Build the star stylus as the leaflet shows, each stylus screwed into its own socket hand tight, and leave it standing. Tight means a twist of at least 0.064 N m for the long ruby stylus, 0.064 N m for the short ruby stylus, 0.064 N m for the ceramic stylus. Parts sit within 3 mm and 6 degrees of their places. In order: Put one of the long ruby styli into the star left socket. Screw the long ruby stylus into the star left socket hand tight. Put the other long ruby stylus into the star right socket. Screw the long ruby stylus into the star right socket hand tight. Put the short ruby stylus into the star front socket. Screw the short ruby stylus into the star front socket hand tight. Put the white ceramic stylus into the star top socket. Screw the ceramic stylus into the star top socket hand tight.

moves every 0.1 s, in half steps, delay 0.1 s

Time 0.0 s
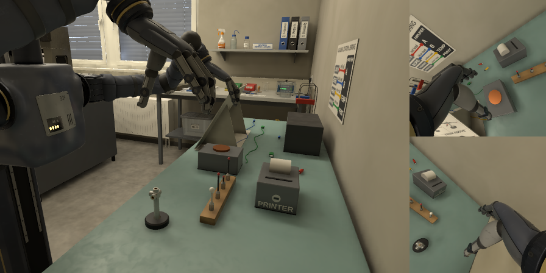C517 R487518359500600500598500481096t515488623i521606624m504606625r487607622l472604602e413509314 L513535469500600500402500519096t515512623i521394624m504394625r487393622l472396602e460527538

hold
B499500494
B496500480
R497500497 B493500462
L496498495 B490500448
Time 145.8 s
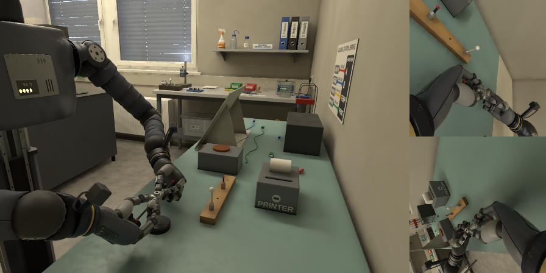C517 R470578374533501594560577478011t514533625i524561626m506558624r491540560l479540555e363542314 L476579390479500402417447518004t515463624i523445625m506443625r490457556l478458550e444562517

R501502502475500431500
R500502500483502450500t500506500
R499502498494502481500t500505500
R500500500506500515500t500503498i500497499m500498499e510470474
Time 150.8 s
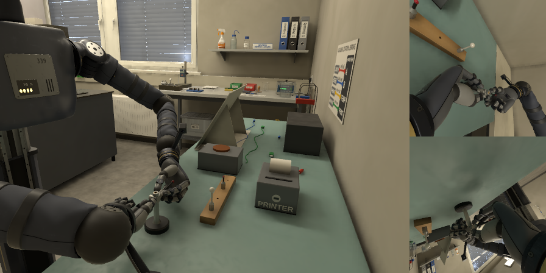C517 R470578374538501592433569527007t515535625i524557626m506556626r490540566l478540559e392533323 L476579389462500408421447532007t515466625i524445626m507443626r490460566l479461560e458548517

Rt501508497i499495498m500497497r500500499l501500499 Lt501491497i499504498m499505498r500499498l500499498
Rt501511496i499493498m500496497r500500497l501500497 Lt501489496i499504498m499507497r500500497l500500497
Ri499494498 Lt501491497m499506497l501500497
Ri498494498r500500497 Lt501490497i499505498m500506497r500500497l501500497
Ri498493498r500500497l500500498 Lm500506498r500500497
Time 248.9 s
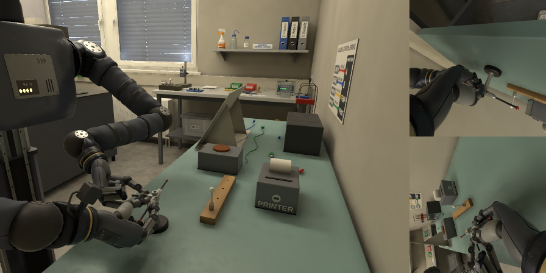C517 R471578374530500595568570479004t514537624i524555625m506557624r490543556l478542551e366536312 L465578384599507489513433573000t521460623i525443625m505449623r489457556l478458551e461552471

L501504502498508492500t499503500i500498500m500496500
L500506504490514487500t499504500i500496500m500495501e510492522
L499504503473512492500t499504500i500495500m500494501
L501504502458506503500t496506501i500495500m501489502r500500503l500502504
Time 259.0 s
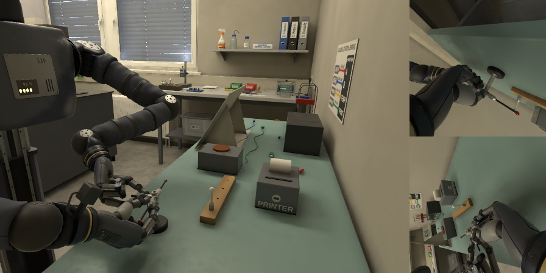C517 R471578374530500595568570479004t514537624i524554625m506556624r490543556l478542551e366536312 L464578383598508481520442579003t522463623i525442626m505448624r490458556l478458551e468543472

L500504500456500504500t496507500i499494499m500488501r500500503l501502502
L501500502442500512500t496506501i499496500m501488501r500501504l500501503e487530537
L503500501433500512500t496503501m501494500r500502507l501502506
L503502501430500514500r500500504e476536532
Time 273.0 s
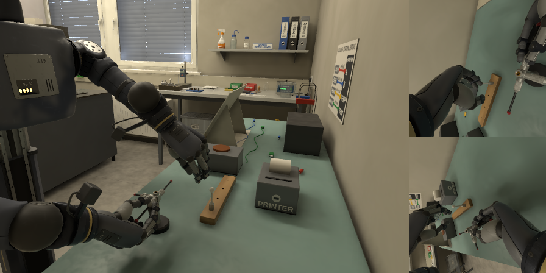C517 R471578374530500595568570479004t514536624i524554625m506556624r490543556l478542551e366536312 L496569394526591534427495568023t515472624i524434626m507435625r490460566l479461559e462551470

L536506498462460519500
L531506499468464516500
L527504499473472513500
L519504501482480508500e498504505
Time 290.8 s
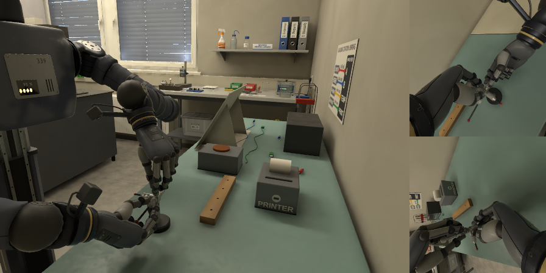C517 R471578374530500595568570479004t514536624i524554625m505556624r490543556l478542551e366536312 L473571382501600502440499580004t515463624i524443626m507445625r490460563l479461557e469543478

L502500499499602503500r500500497
L502498499499598503500r500499497l500500498
L502500499499598503500
L503500498499594503500r500499497l500500498
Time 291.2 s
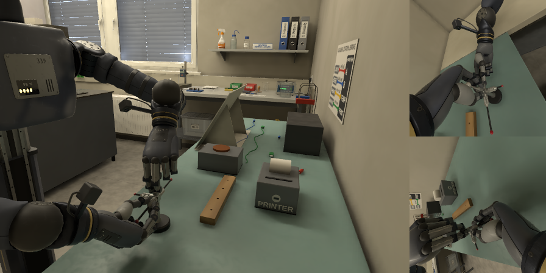C517 R471578374530500595568570479004t514536624i524554625m505556624r490543556l478542551e366536312 L473571382502600503514497599003t515462624i524443625m506445625r490459560l479460554e472537482

L501498497499584503500
L499498498501566502500
L500498500501536502500r500499498l500499499
L500498500500512500500
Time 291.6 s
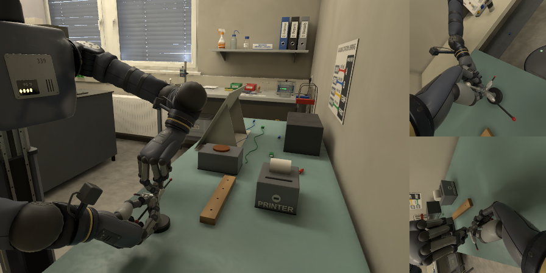C517 R471578374530500595568571479004t514536624i524554625m505556624r490543556l478542551e366536312 L473571382501600501569498572003t515463624i524443625m506445625r490459557l479460552e472534471

hold
hold
hold
hold
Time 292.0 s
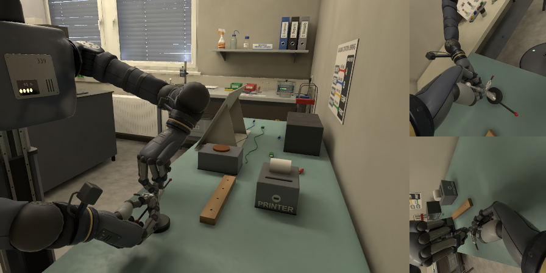C517 R471578374530500595568570479004t514536624i524554625m505556624r490543556l478542551e366536312 L473571382501600501573498568003t515463624i524443625m506445625r490458556l478459551e472533470

hold
hold
L502498499502490499500t500491497i499506498m500504498r500499500l500499500
L502498499502474499500t500497499i500502499m500501499r500499500l500499500
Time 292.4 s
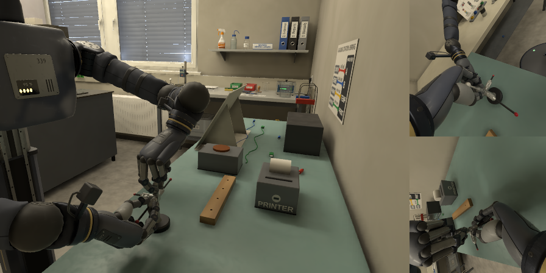C517 R471578374530500595568570479004t514536624i524554625m505556624r490543556l478542551e366536312 L473571382501600502572498569003t515463624i524443625m506445625r490458556l478459551e472533470

L500498500502442499500t500501500i500499500m500499500r500501500l500501500
L499498503499412498500t500502500i500497500m500498500r500501500l500501500
L499498503498400497500t501503500m500498500e494526554
L498500501499400498500t501502500
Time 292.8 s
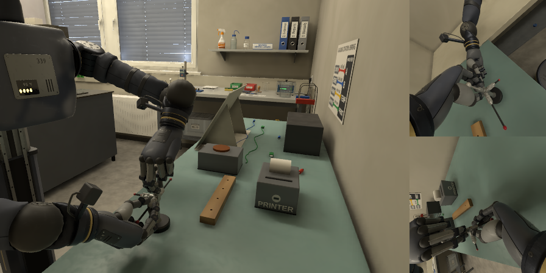C517 R471578374530500595568570479004t514536624i524554625m505556624r490543556l478542551e366536312 L474570382502600503530496595007t514464624i525441626m506443625r490458556l478459551e473535478

L498500497499402498500
L498502497498400497500i499500500m500498500r500500503l501500501
L499502498498396497500r500501503l501501505
L499502498499390498500
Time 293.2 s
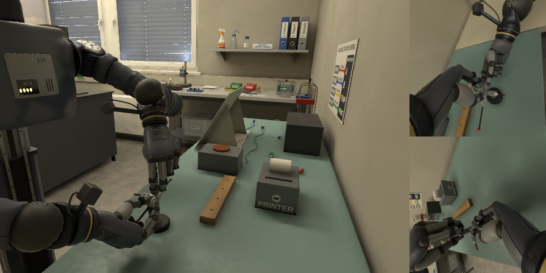C517 R471578374530500595568570479004t514536624i524554625m505556624r490543556l478542551e366536312 L473570382501600503456498590010t515466624i524440625m506441625r490458557l478459552e470540481

L499502498501392497500t500495500i500505500m501504500r500501508l501501507
L498500497501408497500t500499500
L497502499501434497500i500506500e487498443
L500502500503472498500i500501499m500505500l500500501
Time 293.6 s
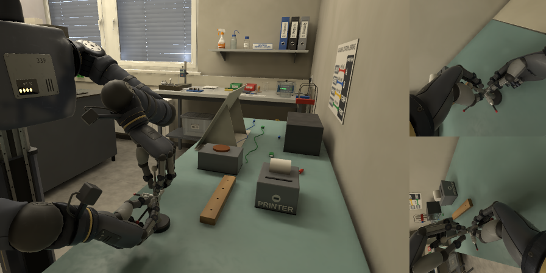C517 R471578373530500595568570479004t514536624i524554625m505556624r490543556l478542551e366536312 L473570382501600501407500537007t514466625i524443626m507444625r490460565l479461559e465546468

L501502502504514500500t502494499i499502499m500501500
L501502502504562503500t502488497i499504499m499502499r500500498l500500498
L501502502502596503500t502487496i499505498m499502498r500500497
Rt500513496i498494498 L501502502502612503500t501488496i499507498m499503498l501500497e529472580
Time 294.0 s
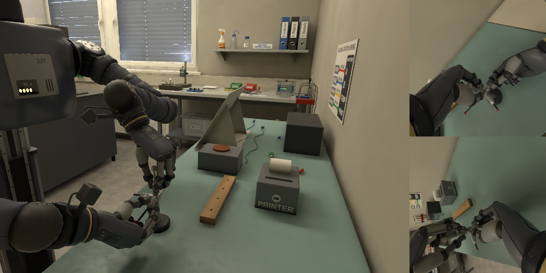C517 R471578374530500595568570479004t514536624i524554625m505556624r490543556l478542551e366536312 L473570382501600503419499558005t515464624i524443626m506445625r490460565l479461559e467544469

L501502502500614504500t501487496i498508497m500504498r500500497
L502500499500608504500t501487496i498509497m500505498r500500497l501499497
L502500499500602504500
L502500499500598504500r500500497l500500498
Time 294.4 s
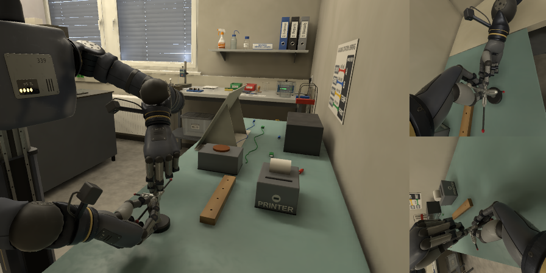C517 R471578374530500595568570479004t514536624i523554625m505556624r490543556l478542551e366536312 L473570382502600504488496599003t515463624i524444626m506446625r490460561l479460555e472537482

L502500499500598504500l500500498
L502500499500592504500t500487495m500505497r500500497l500500498
L501500497500578504500
L501498497499554503500t500493498i498505499m500503499r500500499
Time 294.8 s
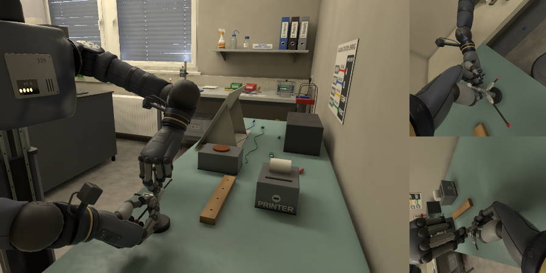C517 R471578374530500595568571479004t514536624i523554625m505556624r490543556l478542551e366536312 L473570382501600503555497583003t515463624i525444626m506446625r491460558l479460553e473533476

L500498500500520500500t500499500i500501500m500501500r500500501l500500501
L501500502499480498500t500501500i500499500m500499500
L501502502501436497500t500502500i500497500m500497500
L501502502501410497500t500503500
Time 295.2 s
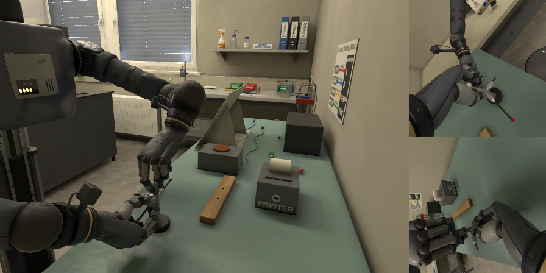C517 R471578374530500595568570479004t514536624i523554625m505556624r490543556l478542551e366536312 L473570382501600503557497582006t514465624i525443626m506444625r491460559l479460553e473533473

L498500501498402497500m500498500e495522549
L497498499496402497500t501500500i500499499
L498500497496402497500i500499499m500499500r500500501
L499500498499400498500m500499500r500500502l500500502
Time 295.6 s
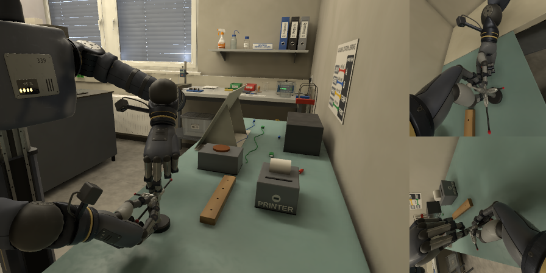C517 R471578374530500595568570479004t514536624i523554625m505556624r490543556l478542551e366536312 L473570382501600503487497599010t515467624i524441626m506442625r491460559l479460554e472537483

L499500498499394498500m500499500l500500503
L499502498500388496500m500499500r500500502
L498502497500394496500t500497500i499505500m500504500r499500505l500501504
L498500497501414497500t500499500
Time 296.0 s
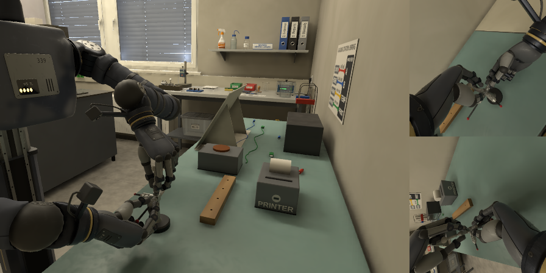C517 R471578374530500595568570479004t514536624i523554625m505556624r490543556l478542551e366536312 L473570382501600502420500560011t515466625i525440625m506441625r491460562l479460556e469542475

Rm500497498 L499500498502446499500i499506500m500505500e489496451
L500500500502484499500i500502500m500505500
L501502502503528501500t501494498i500502499m500501499
L501502502504574503500t501488497i499504498m500502498r500499498l501500499
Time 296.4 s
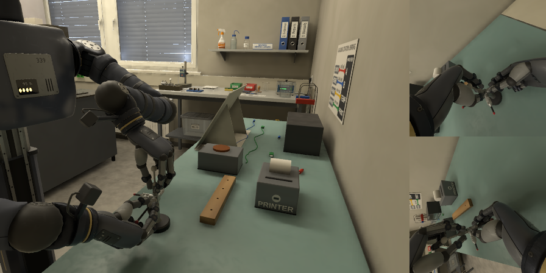C517 R471578374530500595568570479004t514536624i523554625m505556624r490543556l478542551e366536312 L473570381501600502406501535006t514467625i524444626m506446626r490460566l478461559e466543465

L501502502502602503500t502484495i498506497m500504497r500500497l501500497e530476577
L501500502502610503500t501485495i498507497
L501500502500608504500m500505497r500500497
L502500499500602504500r500500497l501499498
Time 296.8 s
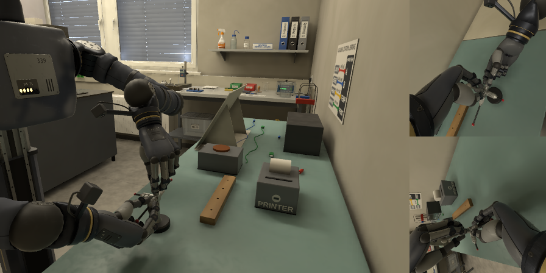C517 R471578374530500595568571479004t514536624i523554625m505556624r490543556l478542551e366536312 L473570382501600504454497589004t515464624i524444625m506445625r490460563l479461557e471539479

L502498499500596504500m499506497l501499498
L502498499500594504500r500499497l500499498
L502498499500594504500
L502498499499590503500t500487496r500499497l500500498
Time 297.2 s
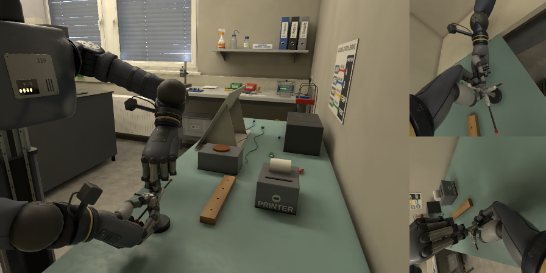C517 R471578374530500595568570479004t514536624i523554625m505556624r490543556l478542551e366536312 L473570382502600504525496597003t516463624i524443625m506445624r490459560l479460554e474534482

L501498497499578503500
L501498497500558504500i498509497r500499498l500499498
L499498498499528503500
L500498500
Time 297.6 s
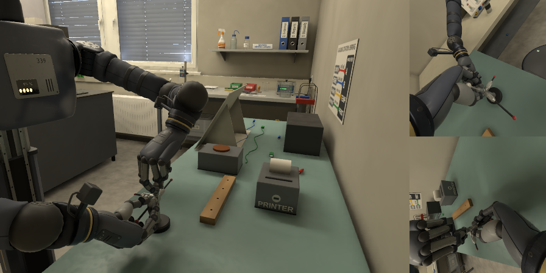C517 R471578374530500595568570479004t514536624i523554625m505556624r490543556l478542551e366536312 L473570382501600503569498572003t515463624i524443625m505445624r490459557l478459552e473531471

Li499508497r500499499l500499499
Ri499493497m501497499
hold
Lt500490497i498506498m500504498
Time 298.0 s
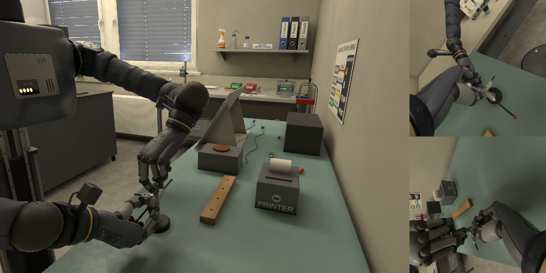C517 R471578374530500595568571479004t514536624i524554625m506556624r490543556l478542551e366536312 L473570382501600502570498572003t515463624i524444625m505445625r490458556l478458551e473531471

L501498502500498500500t500496499i499502499m500502499
L502500503500490500500t500501500i500499500m500499500
L501500502499458498500t500502500i500498500m500498500
L501500502499422498500t500503500i500498500m500498500
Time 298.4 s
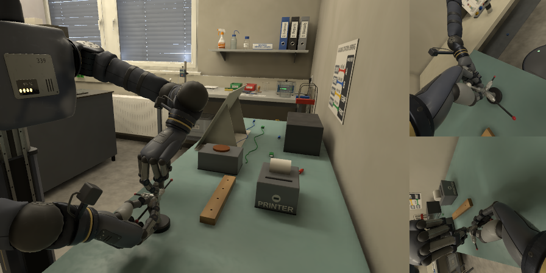C517 R471578374530500595568571479004t514536624i524554625m507556624r490543556l478542551e366536312 L474570382501600502564498577006t515464624i524442626m506444625r490458556l478458551e473532472

L499500503499406498500
L498500501497404499500t500501500e496518541
L499500498497406499500
L498500497499404498500
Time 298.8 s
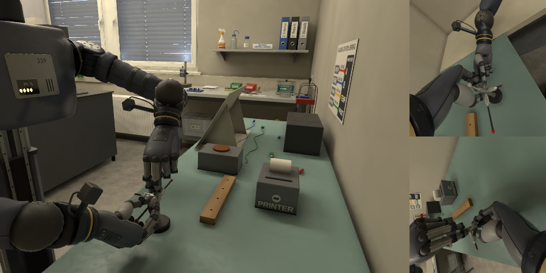C517 R471578374530500595568571479004t514536624i524554625m507556624r490543556l478542551e366536312 L474570383501600502500498600010t515466624i524440626m506442625r490458556l478458551e473535483

L499500498499402498500
L499500498499396498500r500500501l500500501
L501502497501390497500t500497500i500503500m501502500r500502509l501503509
L501502497501400497500t500495500i500506500m501504500r500502510
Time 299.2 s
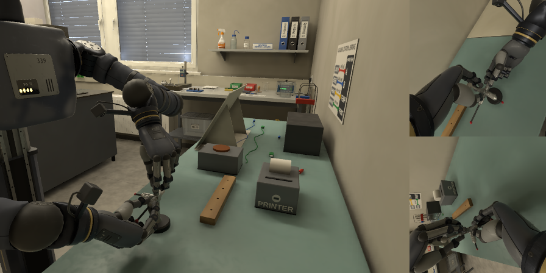C517 R471578374530500595568571479004t514536624i524554625m507556624r490543556l478542551e366536312 L473570382500600501431499572010t515466624i524440626m506442625r490458557l478458552e471540479

L499500498501420497500t500499500m501504500
L499500498502458499500m500505500
L500502500503496501500t501496499i499503499m500501500
L501502502503542501500t502489497i498505498m499502498r500500499l500500499
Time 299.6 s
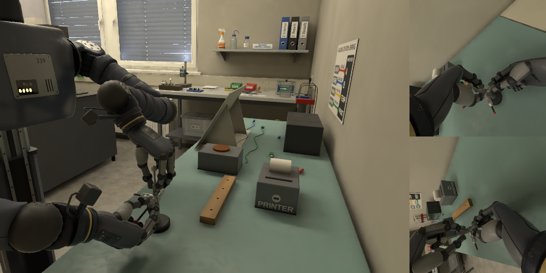C517 R471578374530500595568571479004t514536624i524554625m507556624r490543556l478542551e366536312 L473570382501600501406501534006t514467625i525445626m507446626r490460566l479461560e466544466

L501504502503584501500t503483495i498507497m499503497r500500497l501500497
L501502502501606502500i498508497m500504498e528472578
L501502502502612503500t502484495i498509497m500504498r500500497
L503502501502608503500m500505498r500500497l501500497e525458548
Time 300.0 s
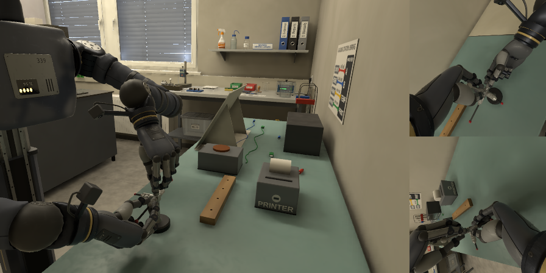C517 R471578374530500595568571479004t514536624i524554625m507556624r490543556l478542551e366536312 L473570382501600502444499583003t514463624i524444626m506446625r490460563l479461557e470540478

L502500499499600503500
L502500499499594503500r500500497
L502500499499594503500r500500497l500500498
L502500499500594504500
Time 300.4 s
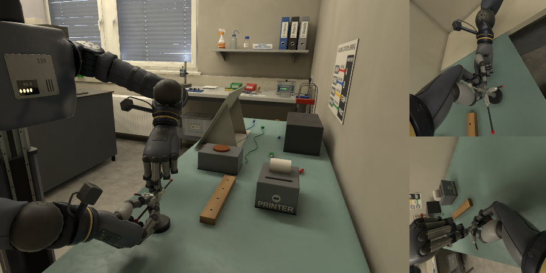C517 R471578374530500595568571479004t514536624i524554625m507556624r490543556l478542551e366536312 L474570382502600502516497599003t514463624i524444626m506446625r491460560l480461555e474533483

L502500499502586503500
L502500499501574502500t502487496m500505498r500499498l500500499
Rt501514495i498494498m499497499 L500500500498544501500t501494498i499504498m500502499r500500499
L500500500500508500500t500501500i500499500m500499500r500500501l500500501
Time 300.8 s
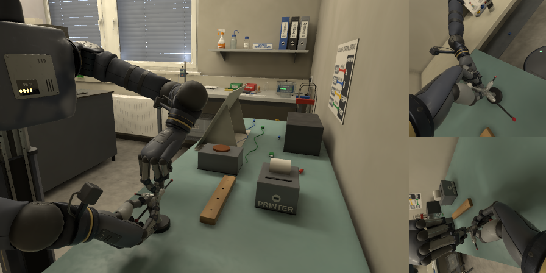C517 R471578374530500595568571479004t514536624i524554625m506556624r490543556l478542551e366536312 L474570382501600502568498573003t514463624i524444626m506446625r491459558l479461553e474531473

L501500502502464499500t500502500i500498500m500498500l500500501
L501500502499426498500t500503500i500497500m500497500r500500501
L499502503499406498500t500503500i500497500m500497500
L498500501499402498500e488534544
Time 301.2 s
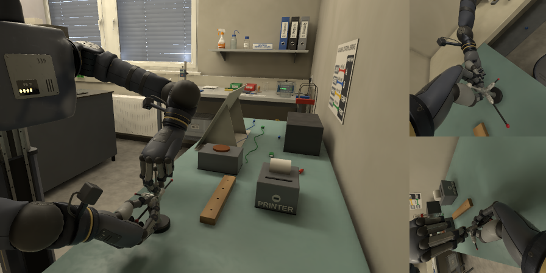C517 R471578374530500595568570479004t514536624i524554625m506556624r490543556l478542551e366536312 L474570382501600502539498592009t514466625i525441626m506443625r491460559l479461554e474532478

L497500499499402498500t500501500
L498500497499400498500e485534502
L498500497498398497500t500499500
L498500497498392497500m500499500r500500502l500500502
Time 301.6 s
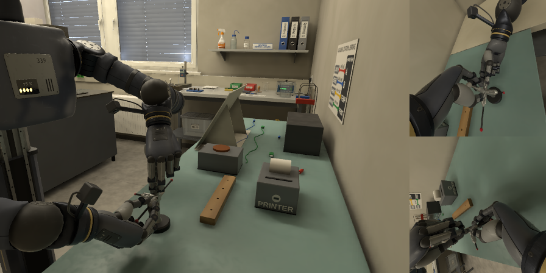C517 R471578374530500595568570479004t514536624i524554625m506556624r490543556l478542551e366536312 L473570382500600502465498594012t514467625i525439626m506442625r491460559l479461554e471538483

L501500497498388497500t501496500i499506499m500502500r499500507l500500506
L501500497501400497500t501494500i499508499m500505500
L499500498501422497500t501496500i499508499
L499500498501458497500t501499499i499501499m500505500
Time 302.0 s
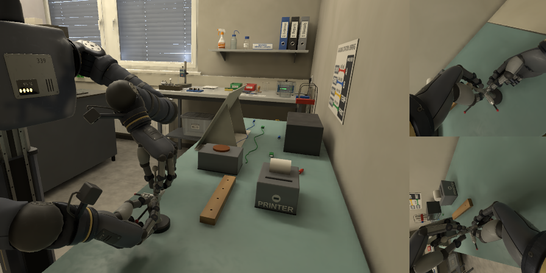C517 R471578374530500595568570479004t514537624i524555625m506556624r490543556l478542551e366536312 L473570382500600501410500543006t514465625i524443626m506444625r490460565l479461559e467545471

L500502500502496499500t502495499i499503499m500501500
L501502502503542501500t503489497i499505498m500502498r500500499l500500499e517486534
L501500502503584501500t503485496i499507498m500503498r500500497l501500497
L501502502502606503500t502485495i498508497
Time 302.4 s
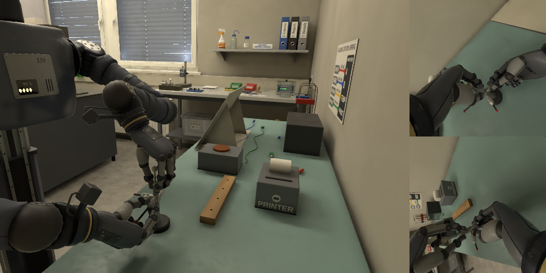C517 R471578374530500595568570479004t514537624i524554625m506556624r490543556l478542551e366536312 L473570382501600502415500553004t514464625i524444626m506446625r490460565l478461559e466544469

L501500502502612503500t502485495i498510497m499505498r500500497l501499497
L502500499499608503500t502484494i497510496m499506497r500500497l501499497e526458550
L502500499499600503500t502485495i497511496
L502500499499596503500r500500497l500500498
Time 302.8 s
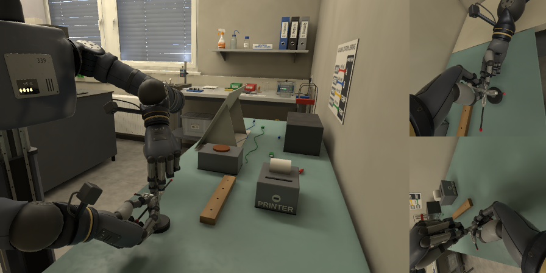C517 R471578374530500595568570479004t514536624i524554625m506556624r490543556l478542551e366536312 L473570382501600503480498598002t514463624i524444626m506447625r490460561l479460555e472537483

L502498499499596503500m500504498r500499497l500500498
L502498499499594503500
L502498499499586503500r500499498l500499498
L501498497499574503500
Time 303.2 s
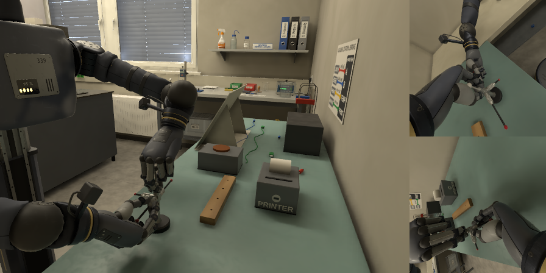C517 R471578374530500595568571479004t514536624i524554625m506556624r490543556l478542551e366536312 L474570382501600502548498587002t514463624i524443626m506447625r490459558l479460553e474533479

L499498498501548502500
L500498500500520500500t502486495r500499499l500499499
Lt501490497i498509497m500502499
Lr500499499
